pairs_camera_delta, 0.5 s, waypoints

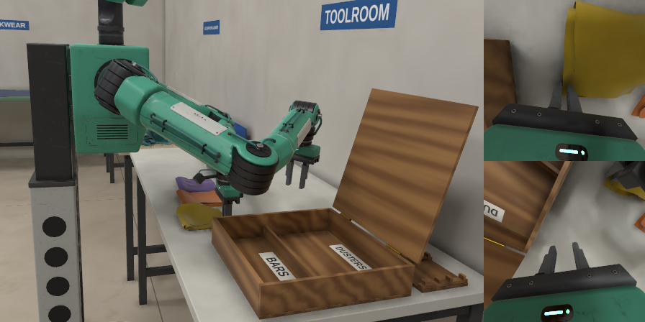R 160 64 1380, -9 96 28, -86 -22 47, 33. L -46 181 1380, -4 97 24, -27 -24 93, 11. Base. Camera 1378, 4 -97 -24

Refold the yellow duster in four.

R: position x=+0 y=+0 z=+0 | L: position x=-2 y=+0 z=+5 grip=-3 | base forward=+0 left=+0 turn_left=+0.0
